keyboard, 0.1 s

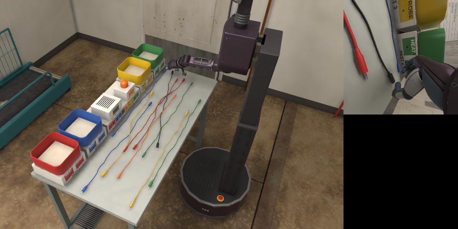R 52 1230 1692, 8 81 58, -99 1 13, 15, tips 14 20 90, 14 59 91, 5 36 62, -8 33 55, -18 33 50. Base. Camera 1262, 3 70 71, 100 -4 0

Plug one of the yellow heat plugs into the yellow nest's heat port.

> f7 x1
